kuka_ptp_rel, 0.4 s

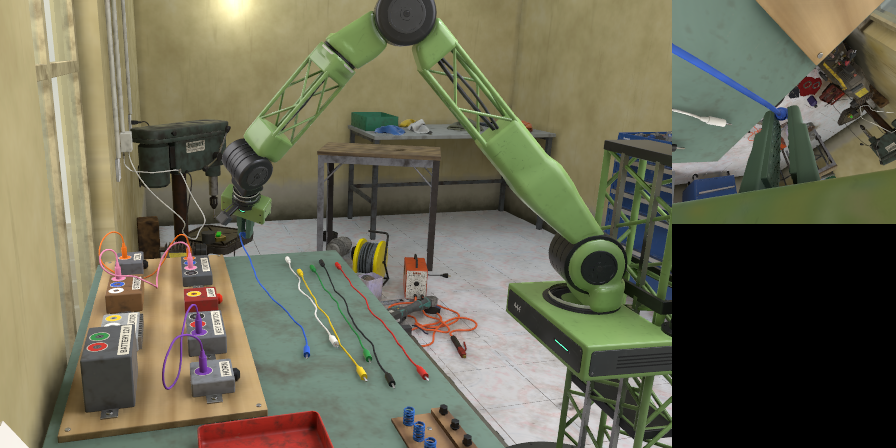R joints 11 37 103 -49 44 -36, 835 -272 927, 2 -53 -85, 88 -39 26, 10. Torso joints 550. Base. Camera 882 1216 1374, -18 -95 -27, -98 18 2

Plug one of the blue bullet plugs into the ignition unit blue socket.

PTP_REL {A1 1.24, A2 -0.37, A3 -4.45, A4 17.26, A5 -3.29, A6 -3.94}
GRIP(0.5)
